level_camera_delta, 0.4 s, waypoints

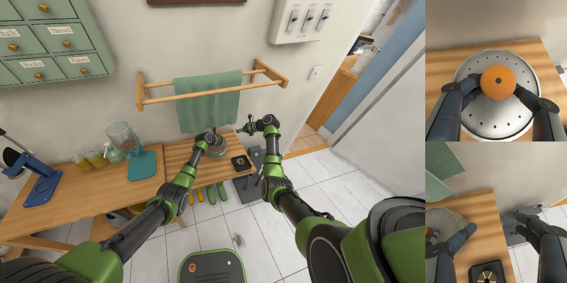R 215 657 699, -8 79 61, 99 0 14, 65, tips 0 -42 145, 12 41 147, -12 41 146. L 16 730 675, -3 77 64, 100 1 4, 30, tips 0 27 145, 12 -18 146, -12 -22 146. Camera 823, 0 74 68, 100 0 0

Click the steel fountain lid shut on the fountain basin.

R500500500500500500501t500500500i500500500m500500500 L498450456499506500529t500511501i500480500m500486501
